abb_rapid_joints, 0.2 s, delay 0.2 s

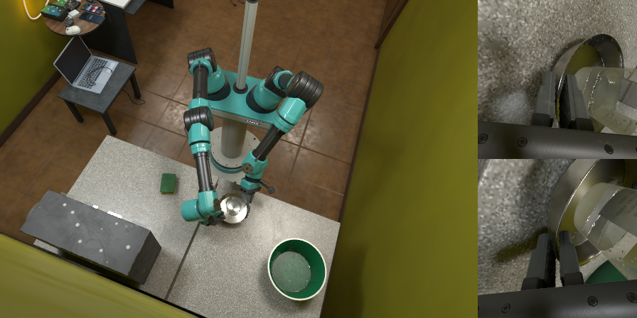R joints -20 76 34 17 82 -25, 763 104 38, -26 52 -81, -61 56 56, 9. L joints -6 37 108 65 -22 163, 656 199 40, 69 1 -72, 60 -56 56, 10. Camera 1168 176 1408, -46 -4 -89, -25 96 8
T_ROB_R: MoveAbsJ [-20.2,75.6,33.6,17.1,81.6,-25.2], vmax, fine, tool0;
T_ROB_R: g_MoveTo 9.1;
T_ROB_L: MoveAbsJ [-6.2,37.1,108.2,64.9,-21.7,162.9], vmax, fine, tool0;
T_ROB_L: g_MoveTo 9.7;

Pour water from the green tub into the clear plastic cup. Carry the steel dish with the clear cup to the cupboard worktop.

T_ROB_R: g_MoveTo 0.0;
T_ROB_L: g_MoveTo 0.0;
